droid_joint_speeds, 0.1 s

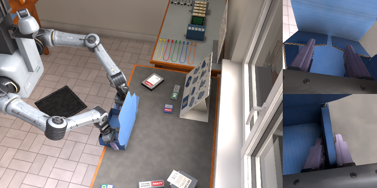R joints 80 21 -111 80 -61 -35 -30, 600 -165 778, 46 -21 -86, -6 -98 20, 24. L joints 91 8 -117 61 -67 13 52, 589 89 834, 0 0 -100, 100 -7 0, 57. Torso joints 383. Base. Camera 910 -1064 2310, -11 66 -74, 99 17 0

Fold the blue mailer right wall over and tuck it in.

[0.00, 0.00, 0.00, 0.00, 0.00, 0.00, 0.00, 0.77, 0.00, 0.00, 0.00, 0.00, 0.00, 0.00, 0.00, 0.38, 0.000, 0.000, 0.000, 0.00]
